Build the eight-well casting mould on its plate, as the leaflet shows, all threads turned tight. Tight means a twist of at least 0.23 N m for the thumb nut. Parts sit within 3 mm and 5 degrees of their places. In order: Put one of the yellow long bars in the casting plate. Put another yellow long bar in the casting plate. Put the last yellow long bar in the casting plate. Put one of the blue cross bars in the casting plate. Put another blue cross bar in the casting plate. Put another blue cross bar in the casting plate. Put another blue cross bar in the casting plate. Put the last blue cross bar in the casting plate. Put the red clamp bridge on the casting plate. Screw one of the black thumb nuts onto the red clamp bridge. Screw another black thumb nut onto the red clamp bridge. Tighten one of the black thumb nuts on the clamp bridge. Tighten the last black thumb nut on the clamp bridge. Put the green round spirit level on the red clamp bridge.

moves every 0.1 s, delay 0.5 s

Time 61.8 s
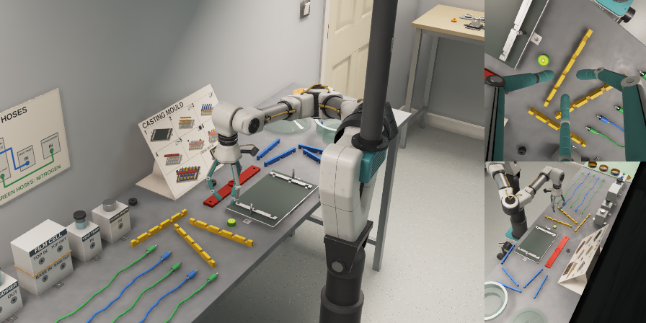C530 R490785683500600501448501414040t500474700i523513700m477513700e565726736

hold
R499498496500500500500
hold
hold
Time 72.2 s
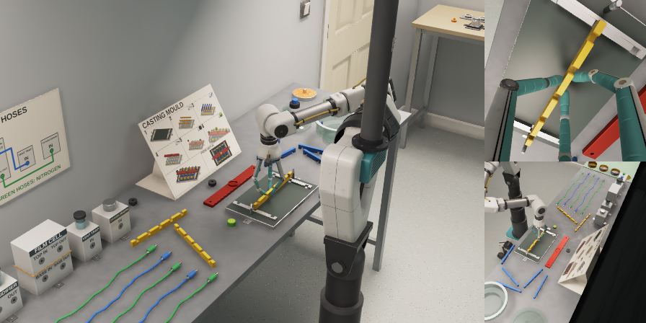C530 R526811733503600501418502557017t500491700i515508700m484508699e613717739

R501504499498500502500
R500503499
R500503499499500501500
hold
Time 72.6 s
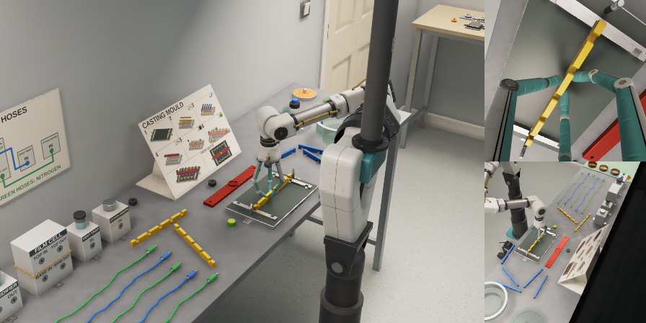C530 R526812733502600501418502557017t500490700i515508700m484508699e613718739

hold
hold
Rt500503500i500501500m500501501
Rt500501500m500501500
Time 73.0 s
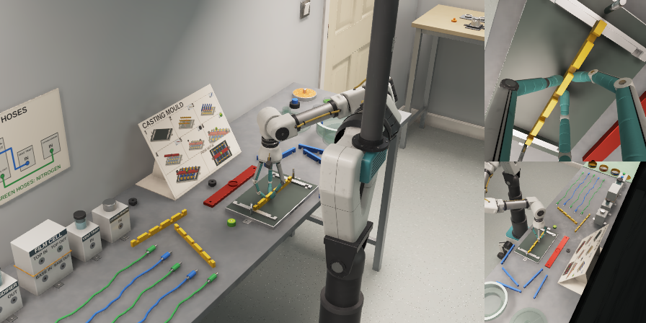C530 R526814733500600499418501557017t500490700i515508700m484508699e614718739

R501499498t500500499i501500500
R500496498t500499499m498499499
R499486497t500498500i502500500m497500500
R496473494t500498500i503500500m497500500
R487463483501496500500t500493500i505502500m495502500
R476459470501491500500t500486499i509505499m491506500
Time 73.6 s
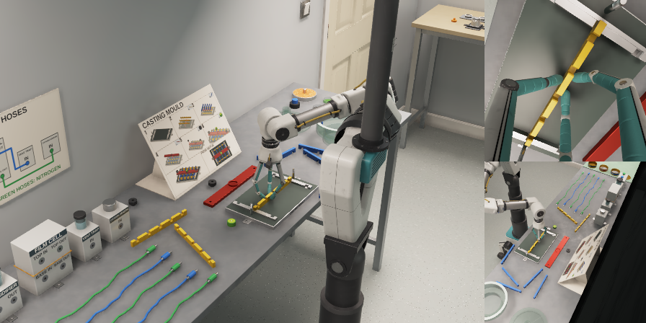C530 R526814733500600498418501557019t500489700i515510700m484510699e614718739

R465467457500484500500i506504500m493505501
R457476449500477500500t500494500i502502500m498502500e454517504
R454488445500472500500i499500500m502499500e445520502
R452494443501470500500m503498500e440521499
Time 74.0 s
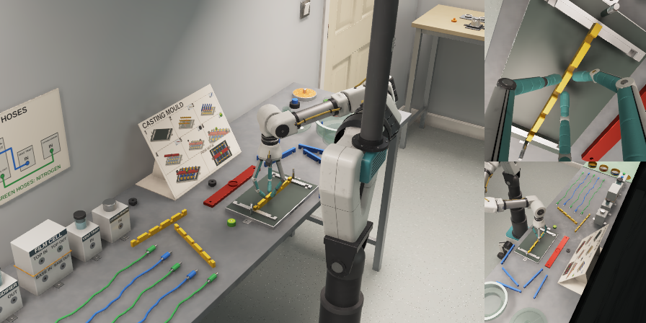C530 R524808731500600498417501556026t500485700i519510700m480510699e614716739

R452497443501470500500
R452498443500470500500
R453499442500470500500
R453499442500470501500
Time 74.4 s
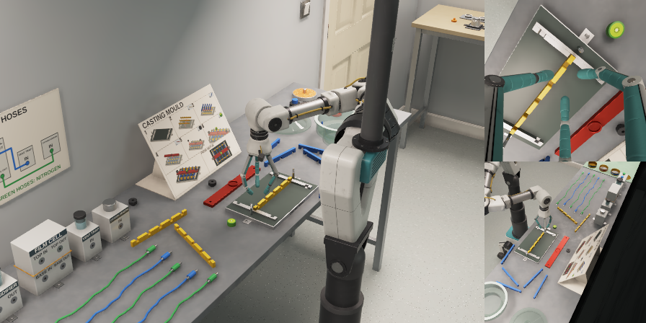C530 R512799716500600499407501536043t500473700i524514700m475514699e600721740

R452499442500470501500
R452499443500470501500e436508477
R453503443500470500500
R454507445501471501500
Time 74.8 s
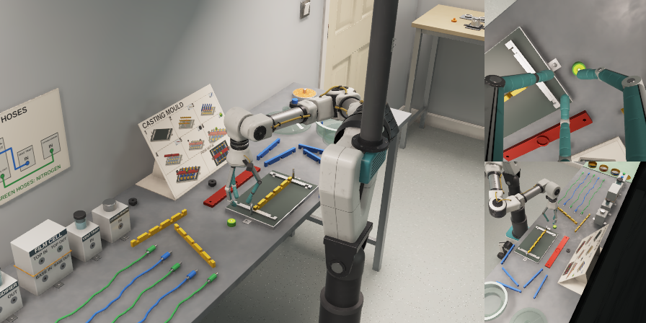C530 R496799698501600499400501502041t500473700i524514700m477513700e578729737

R459517450501475501500
R466525458500480501500
R478530471500487500500
R489528484
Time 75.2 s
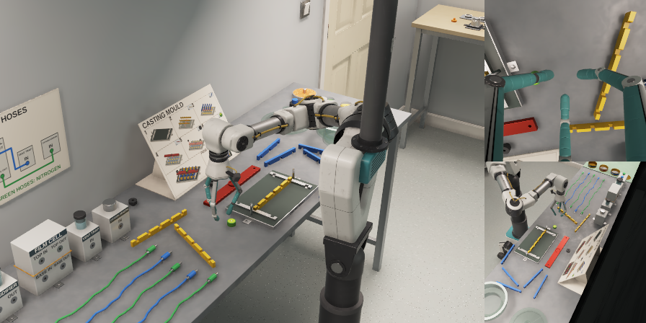C530 R480799679501600499405501468041t500473700i524513700m477513700e556732730

R497519494
hold
R501502499500500501500
hold
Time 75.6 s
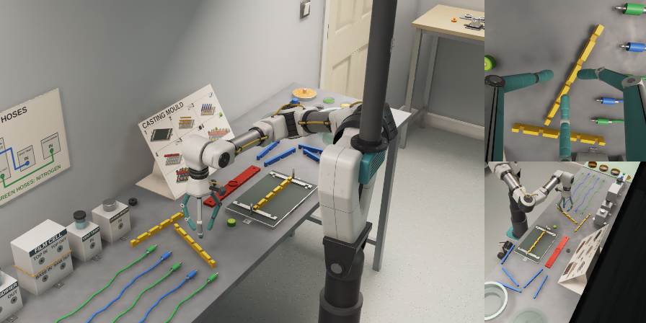C530 R468806664501600500416501446041t500473700i524514700m477513700e541736719

R500499499
hold
hold
hold
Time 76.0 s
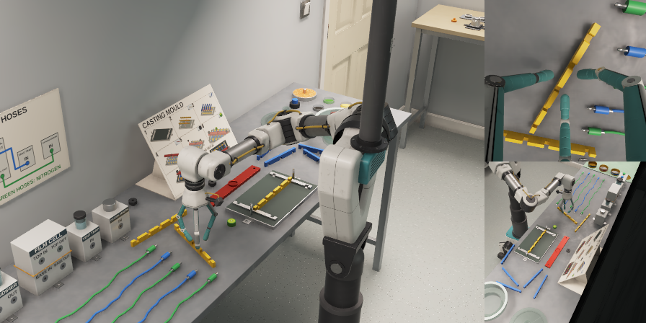C530 R467811663501600500417501444041t500473700i524514700m477513700e540739718

R500499499
hold
R501500499
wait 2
R501506499
R500513499
R501518499
R500517498
hold
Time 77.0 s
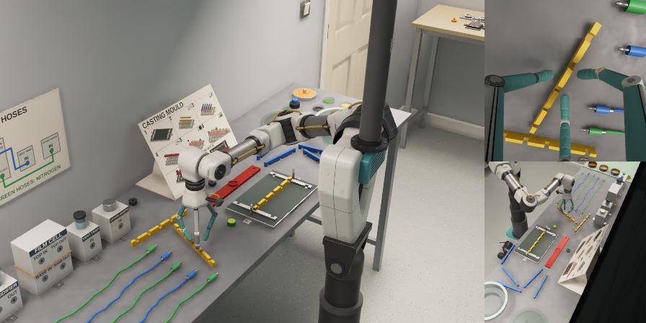C530 R467811663500600500417500444041t500473700i524514700m477513700e541739718

hold
R501501499
hold
hold
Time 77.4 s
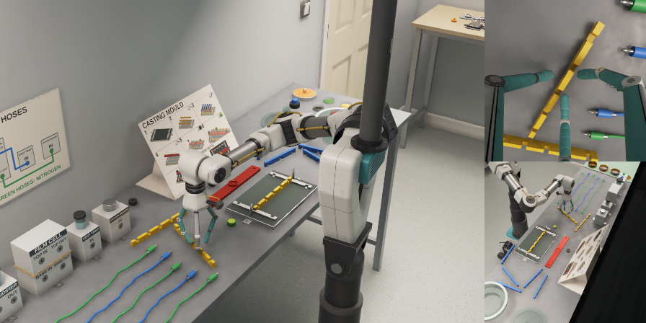C530 R467816664501600500417500444041t500473700i524514700m477513700e541741717

hold
Rt500510501i492495500m508496500
hold
Rt500511500
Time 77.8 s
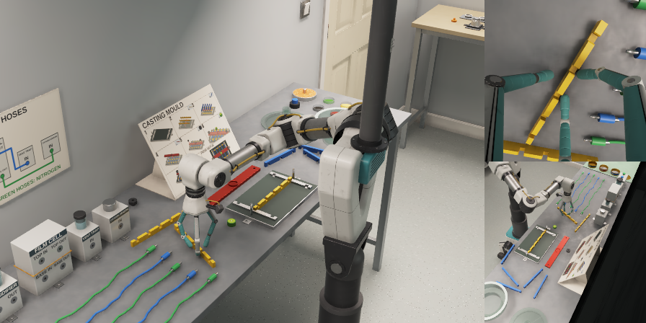C530 R467818663500600500417500444041t500473700i524514700m477513700e541742717

Rt500512499i498499500
hold
Rt500508499
Rt500510498i499498500m500498500
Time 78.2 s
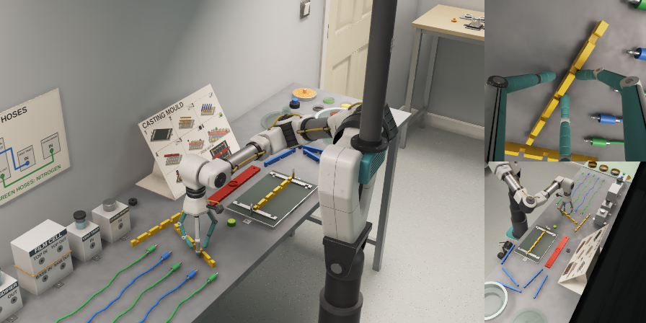C530 R467818664500600500417500444026t500482701i517510700m483510700e542742717

Rt500512496i499497499m501496499
Rt500513496i499494499m501494499
R500499498t500513494i498492498m501491498
Ri498489498m501489498
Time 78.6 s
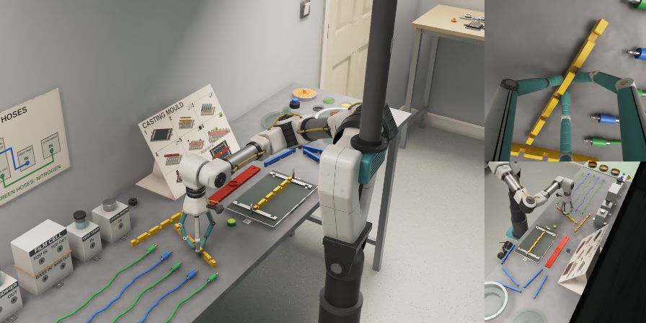C530 R467818664500600500417500444018t500491701i516510700m485511700e542742717

Rt500513493i498487497m502487497
hold
hold
R501487500
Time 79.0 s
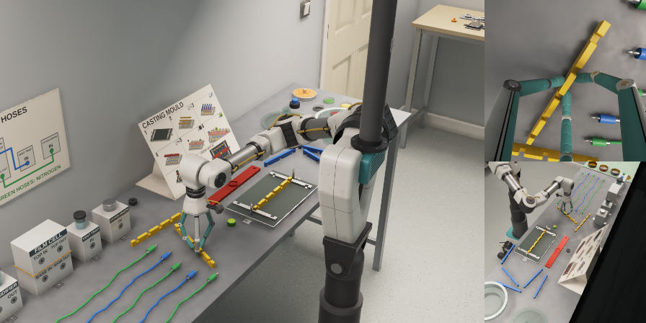C530 R467818664500600500417500444017t500493700i515512700m484511700e541742717

R503474503
R509462515501503500500e509480517
R518458529501508500500e521477525
R526464543501516500500e534479530
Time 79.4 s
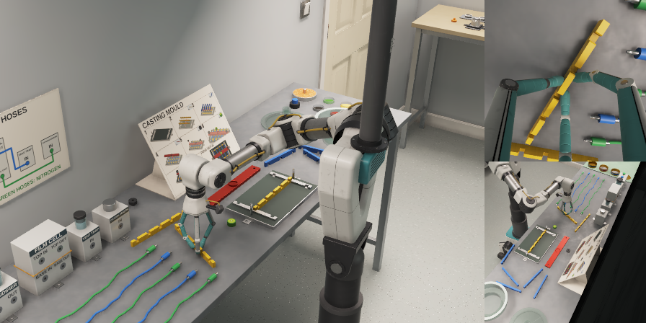C530 R467818663500600500417500444017t500491699i515509699m484509699e541742717

R532474553501523500500e546484532
R535486558501527500500
R537493560501529500500
R537497561501530500500
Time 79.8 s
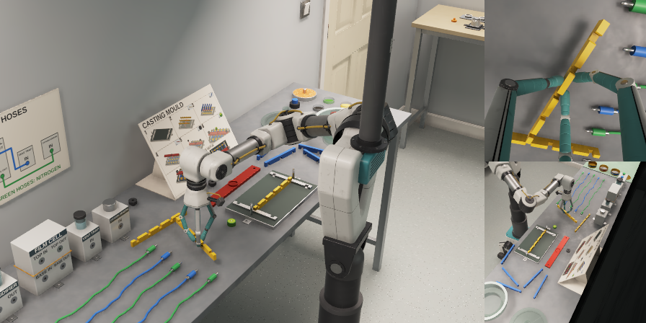C530 R469808668500600501416500446017t500491699i515509699m484509699e544737721

R537498561501530500500
R536499561501530500500
R536499560501530500500
R536499560501530500500e552483512
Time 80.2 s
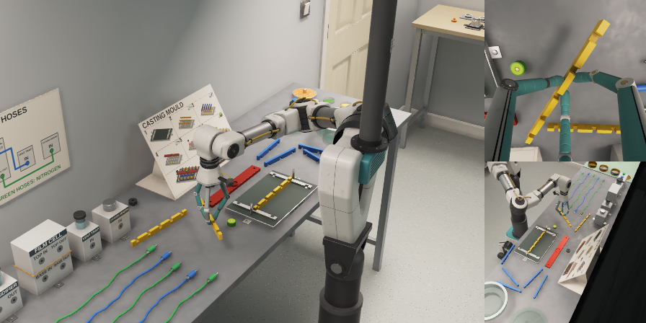C530 R480802686500600501404500472017t500491699i515509699m484509699e559732731

R537499561502530500500
R537500561502529500500
R536502560502528500500
R534506556501525501500
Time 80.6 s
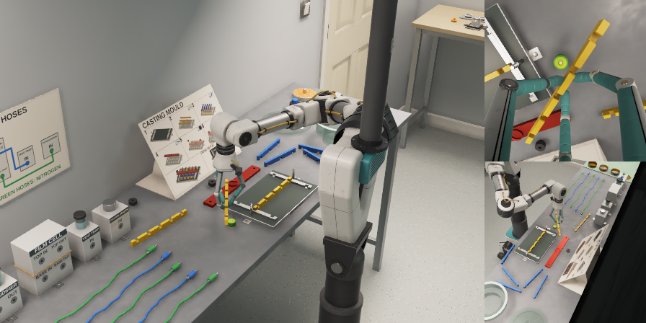C530 R492802707500600502400500506017t500491699i515509699m484509699e578729737

R530511550501520501500
R522516536501513501500
R513518521
R506513509
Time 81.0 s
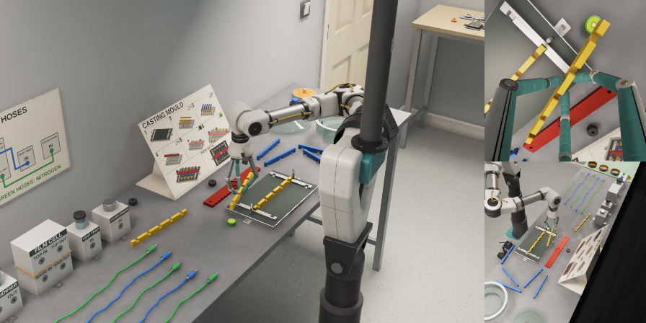C530 R504803728501600503408500538017t500491699i515509699m484509699e593724740

R502507502
hold
hold
hold
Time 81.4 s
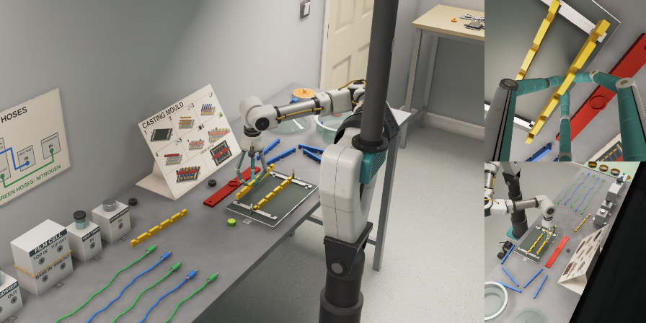C530 R512807742500600503416499555017t500491699i515509699m484509699e602722740

hold
hold
R500500498501500499500
R500503498501501499500
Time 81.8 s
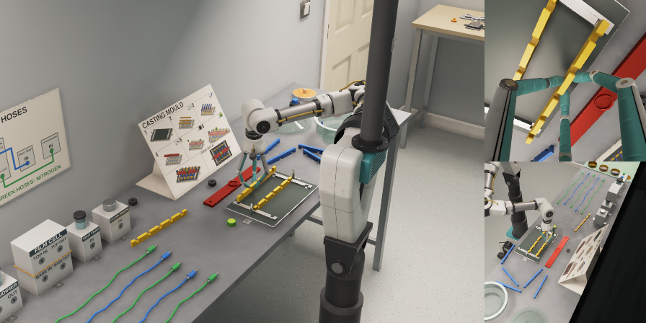C530 R512810743500600504417498555017t500491699i515509699m484509699e602722740

R500505498
R500506499
R499504498501500500500
R499502497
R499502497500500501500
R500502498499500501500
R501503499498500501500
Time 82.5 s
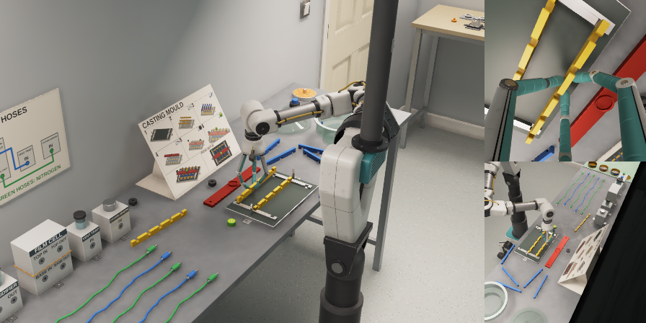C530 R512811743501600504417499556017t500491699i515509699m484509699e601723740

R501504499498500501500
R501504499
R501503499499500501500
hold
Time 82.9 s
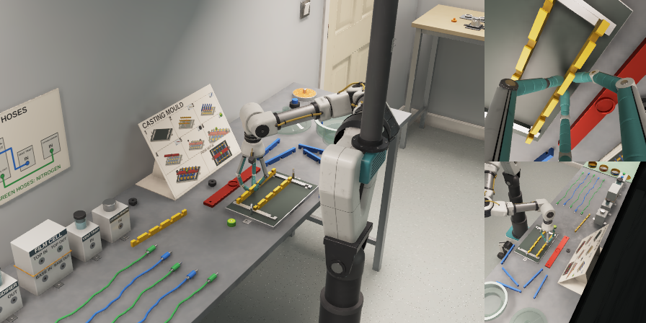C530 R511813743501600505417498556017t500491699i515509699m484509699e601724740

R501500499
hold
hold
Rt500501500i500500501m500500501
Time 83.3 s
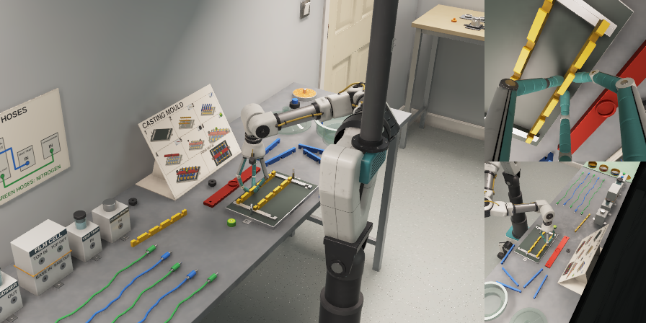C530 R512814743500600503417499556017t500491699i515509699m484509699e602724739

Rt500501500i499500500m500500501
R501499499t500499500i501500500m499500500
R499497498t500499499i502500499m498500499
R494490495t500498499i503500499m497500499
R486483490499500500500t500498500i503501500m497501500
R470480480t500487500i508504500m493504500e474503501
R456483472499501500500t500484501i507504501m493504501e460507500
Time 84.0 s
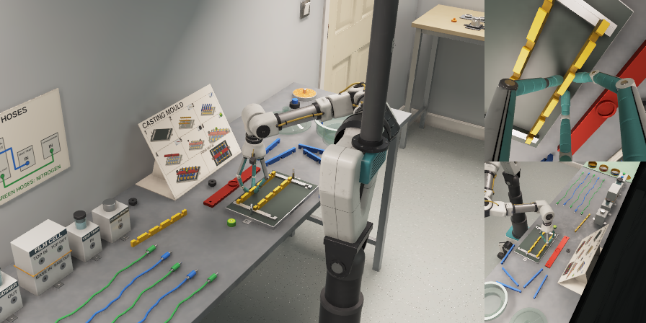C530 R512814743499600502417498556019t500490699i515510699m484510700e602724739

R445489465500502500500t500489500m496503500
R441494462500503500500t500497500i500500501m500500501
R439496461500504500500t500501500i498499500m502499500
R439497460500504500500
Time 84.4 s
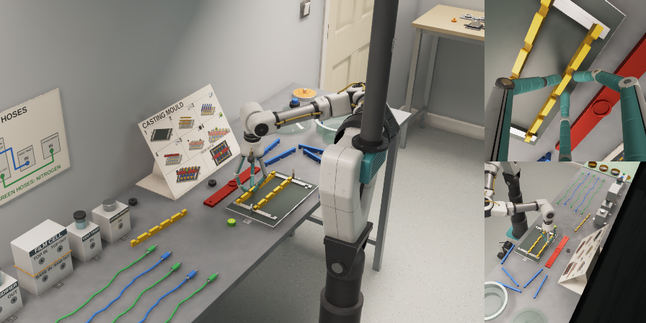C530 R508811740500600501417499556029t500483699i520512699m480512699e599724740

R439498461500504500500
R440498461500503500500
R440498461500503500500
R440498461500503501500e440506473
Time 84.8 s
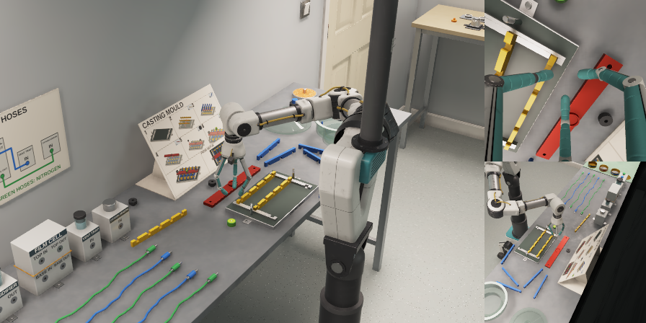C530 R489808729500600501419499558042t500473699i524514700m476514700e580729738

R440499461500504501500e440502470
R440500462500504501500
R443501463
R448503466500502500500
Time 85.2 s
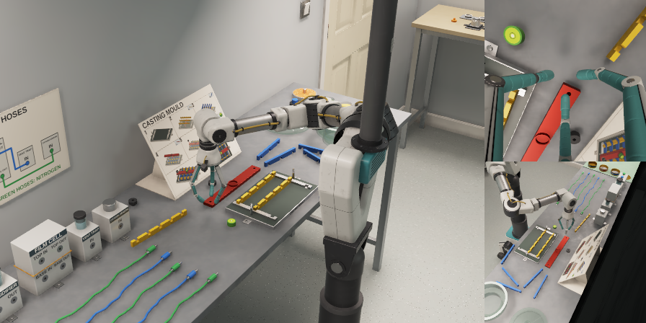C530 R469808716501600500421500561040t500474699i523513699m477513700e559734731

R460506473
R473508482
R486506490
hold
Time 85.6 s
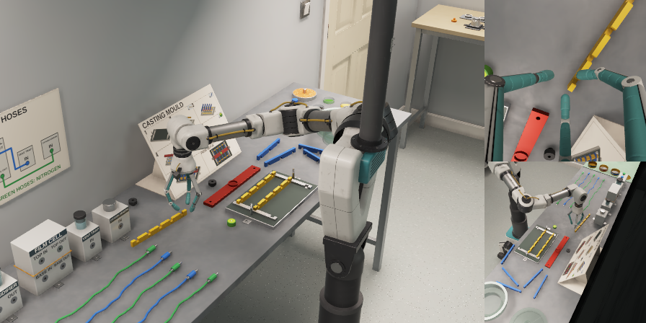C530 R449808704501600500424501565040t500474699i523513699m477513700e540734719

R499500498
hold
hold
R500507498
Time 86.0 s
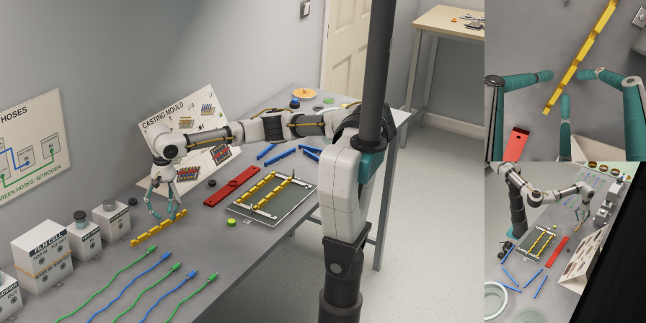C530 R438811696501600500424501565040t500474699i523513699m477513700e529735710

R500514498
R501518498
R500516499
R501510499
R501505499501500501500
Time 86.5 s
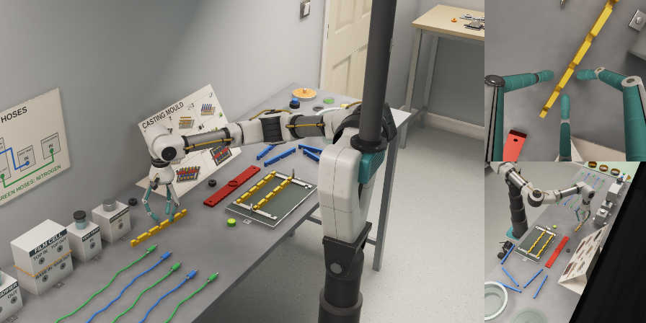C530 R438811696501600500424501565040t500474699i523513699m477513700e529735710

hold
hold
hold
hold
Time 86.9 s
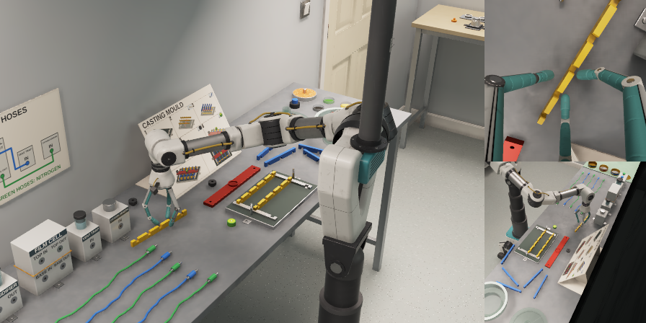C530 R438817696501600500424501565040t500474699i523513699m477513700e529738708

Rt500510502i493495500m507496500
hold
Rt500512500
Rt500512498i498499500m502499500
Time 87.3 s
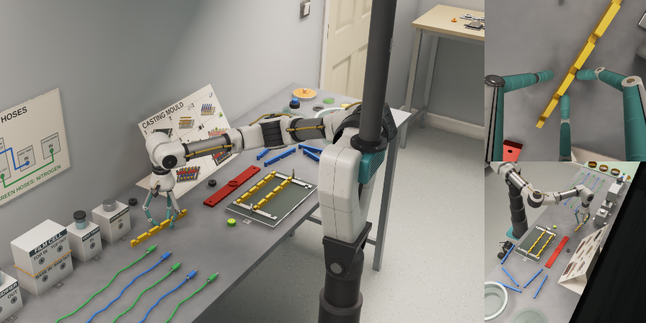C530 R438818696500600500424500565040t500474699i523513699m477513700e529738708

hold
Rt500508498m501499500
Rt500510498i498498500m501497500
Rt500512497i498496499m502495499
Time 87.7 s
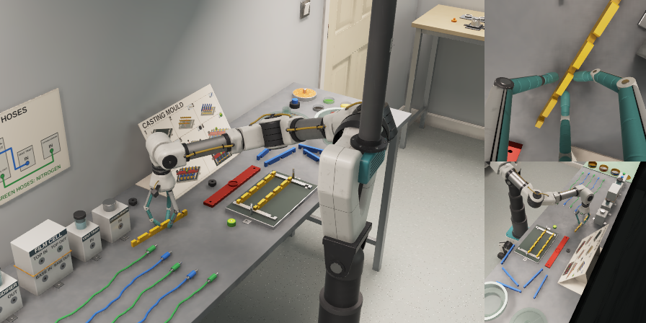C530 R438818696500600500424500565022t500485701i516509699m484509700e529738708

Rt500513496i497494499m502493498
Rt500513495i497491498m502491497
Rt500514494i497489497m503488497
hold
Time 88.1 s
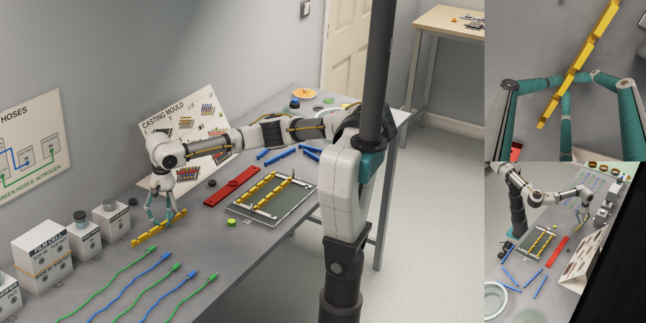C530 R438818696500600500424500565018t500492700i516511700m484511700e529738708

hold
hold
R501487499
R503474499e501488508
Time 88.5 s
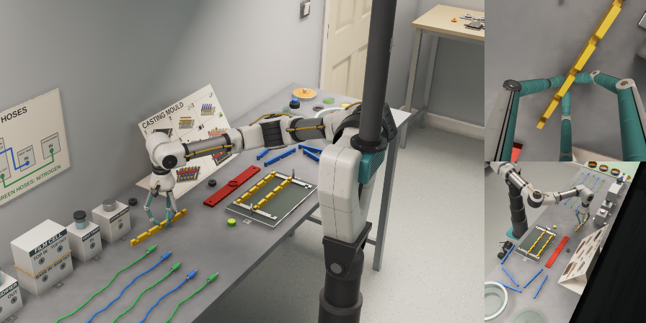C530 R438818696500600500424500565017t500493700i515511700m484511699e529738708

R510458502499500500500e509482518
R521450505
R537453511499499500500
R550461514
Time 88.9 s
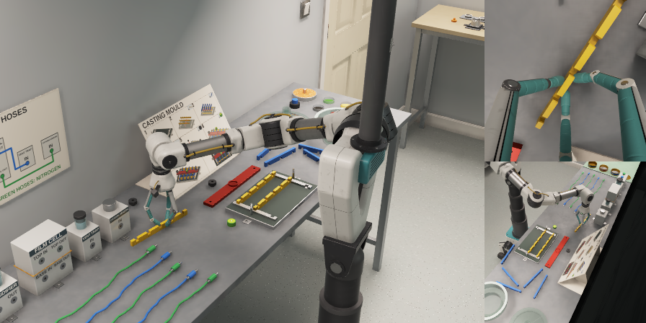C530 R438818696500600500424500565017t500493700i515511699m484510699e529738708

R560475517499498500500
R565485519499498500500
R567493520499497499500
R567496520
